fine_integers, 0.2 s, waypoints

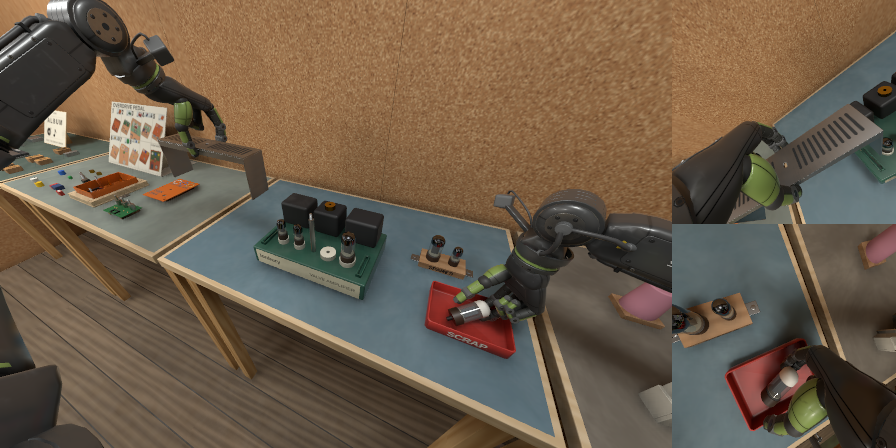R 422 -177 54, -22 60 -76, 25 -72 -64, 70, tips 15 4 125, 24 89 125, 5 89 126, -10 41 61, -22 40 55. L 534 428 283, 0 0 -100, -98 18 0, 51, tips 15 -13 125, 24 -79 126, 7 -80 125, -10 -43 55, -22 -42 51. Camera 107 22 445, 78 19 -60, 24 -97 0
42171,-17659,5370,-24134,-4127,1661,6990,1496,432,12452,2406,8908,12533,526,8937,12561,-985,4070,6094,-2176,3981,5519,53353,42840,28339,-20145,24065,-35,5143,1544,-1303,12466,2372,-7924,12558,700,-7966,12543,-1023,-4269,5547,-2233,-4200,5067

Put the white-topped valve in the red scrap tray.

42486,-18452,5384,-24138,-4118,1660,7017,1481,375,12385,2398,8925,12547,559,8987,12571,-987,4071,6468,-2076,3881,5919,53346,42831,28408,-20144,24063,-32,3638,1656,-2691,12335,2300,-7207,12472,641,-7354,12404,-1061,-4207,5574,-2193,-4208,5073
